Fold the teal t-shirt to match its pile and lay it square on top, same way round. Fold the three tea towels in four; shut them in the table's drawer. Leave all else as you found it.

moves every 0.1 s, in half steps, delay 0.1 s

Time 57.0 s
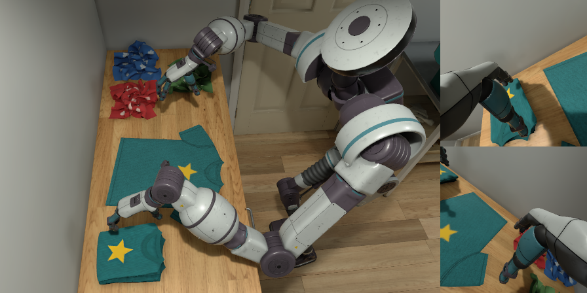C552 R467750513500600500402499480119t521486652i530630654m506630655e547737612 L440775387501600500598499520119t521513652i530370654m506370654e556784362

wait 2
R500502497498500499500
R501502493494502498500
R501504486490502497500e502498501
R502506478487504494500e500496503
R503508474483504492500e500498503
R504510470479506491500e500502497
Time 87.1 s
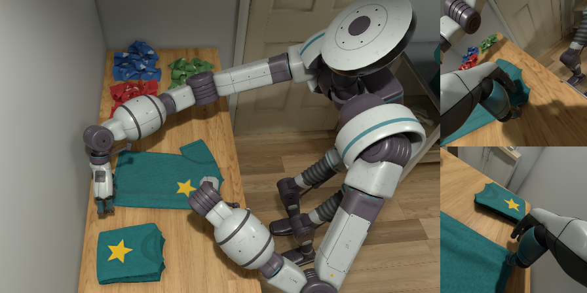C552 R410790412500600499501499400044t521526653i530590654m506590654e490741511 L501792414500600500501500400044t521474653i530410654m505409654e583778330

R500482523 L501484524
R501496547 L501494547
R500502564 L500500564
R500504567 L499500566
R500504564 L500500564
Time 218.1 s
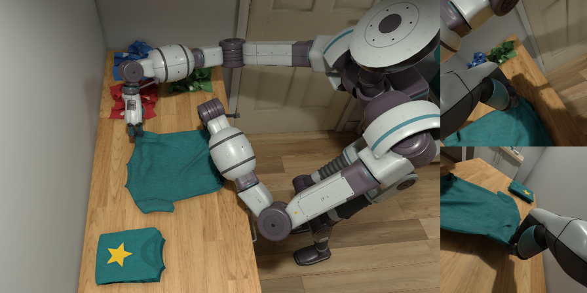C552 R425782488500600501499501400000t521546654i529564655m505561653e521737564 L498786502500600500521500402000t521451654i530437655m506439654e558775389

R486488527500492500500 L495490516
R487502526500494500500 L495498516
R488512524500496500500 L495510516
R491520524500496500500 L495516519
R492520522 L495516519
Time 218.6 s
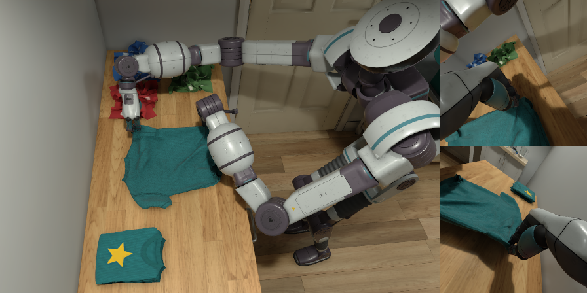C552 R422782495500600500505500400000t521546654i529564655m505561653e519734563 L497786506500600500521500402000t521451654i530437655m506439654e556774392

R492522522503496500500 L495516519
R491520524 L495516519
R492520522500496500500 L495516519
R491520524500496500500 L495516519
R491522524500496500500 L495516519
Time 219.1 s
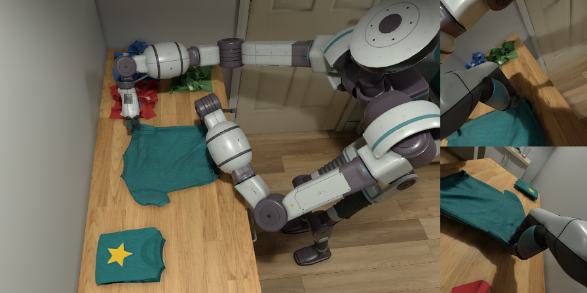C552 R420787501500600500508500400000t521546654i529564655m505561653e519735561 L496790511500600500520500402000t521451654i530437655m506439654e556775396

R491520524500496500500 L493516518
R492520522 L493516518
R492520522502496501500 L495516519
R491520524 L495516519
R492518522500496500500 L496514517
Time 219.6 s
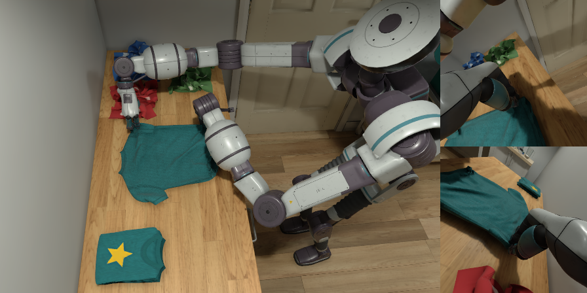C552 R418792507500600501511501401000t521546654i529564655m505561653e518735559 L494794516501600500521500402000t521451654i530437655m506439654e556776400

R494512513500498500500 L497510510
L499504504
hold
hold
hold
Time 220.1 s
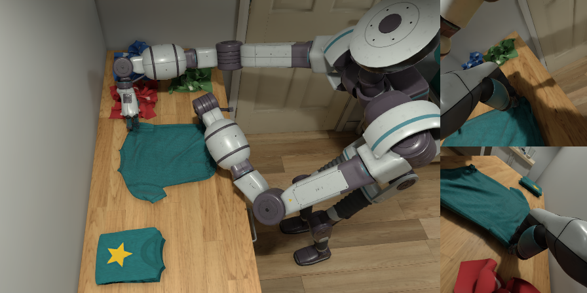C552 R417794509500600501512501401000t521546654i529564655m505561653e517735557 L494796518500600500520500402000t521451654i530437655m506439654e556776403

R501488496 L500494497
R502478488 L501488493
R503470484 L502484491
R504470483498500499500e498486506 L503484493
R503470484 L503484493
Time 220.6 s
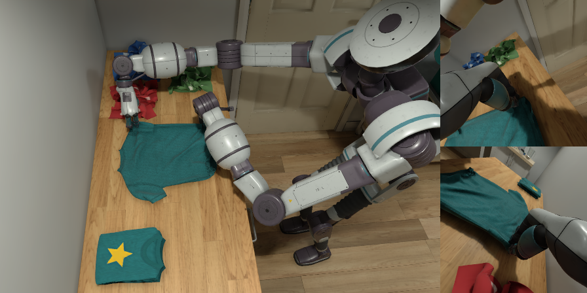C552 R417790507499600501512501401000t521546654i529564655m505561653e517734558 L494793517500600500521500402000t521451654i530437655m506439654e555775402

R503472487 L502484494497500500500
R503472487 L501484493
R503472484 L502484491
R503480477 L502490488
R505490471 L503496487
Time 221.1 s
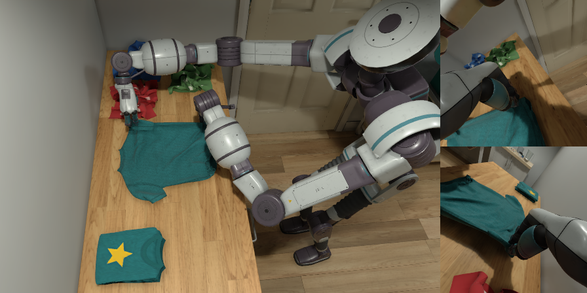C552 R418783503500600500512500401000t521546654i529564655m505561653e517731559 L495789515500600499521499402000t521451654i530437655m506439654e554774400

R505496468 L503498487
R505496468 L504498485
R505494468 L504498485
R507494469 L504498485
R507496469 L503498487
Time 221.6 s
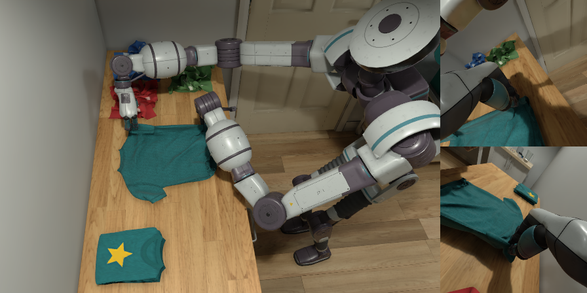C552 R419781495500600500512500401000t521546654i529564655m505561653e516732557 L495789511500600499521499402000t521451654i530437655m506439654e555774397

R507496469 L501498486
R505496468 L501498486
R505496468 L504498485
R505506471 L504504485
R506516474e498504493 L503510487
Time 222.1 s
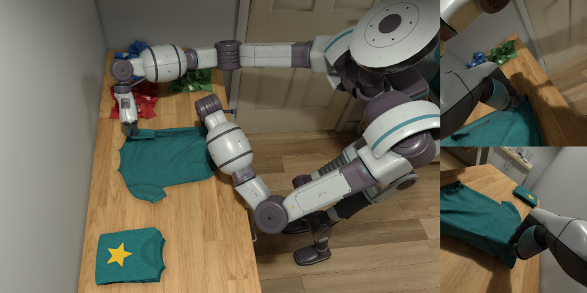C552 R421780487500600500512500401000t521546654i529564655m505561653e516733555 L496788508500600499521499402000t521451654i530437655m506439654e556775394

R504524475 L502514488
R504522475 L502512488
R504522475 L503512487
R504524475 L503512487
R504524475 L504512488
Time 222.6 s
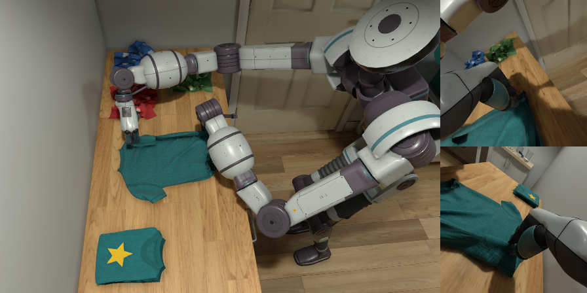C552 R422785480500600500512500401000t521546654i529564655m505561653e515735552 L497791504500600499521499402000t521451654i530437655m506439654e558776391

R506524474 L503512487
R506522474 L503512487
R504522475 L501512486
R504522475 L503512487
R505520478 L502512488
